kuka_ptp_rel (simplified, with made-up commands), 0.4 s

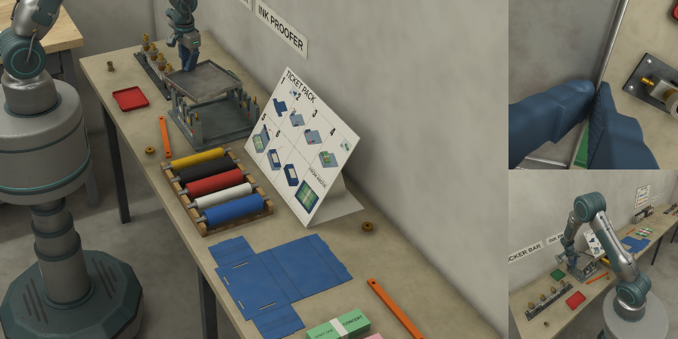R joints 0 32 109 1 39 -12, 549 3 155, 0 1 -100, -18 98 1, 2. Torso joints 275. Base. Camera -192 -1928 1324, 36 70 -61, 89 -46 -1

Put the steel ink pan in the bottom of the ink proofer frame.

PTP_REL {A1 5.34, A2 -0.06, A3 1.01, A4 0.22, A5 -0.69, A6 4.47}
GRIP(0.0)
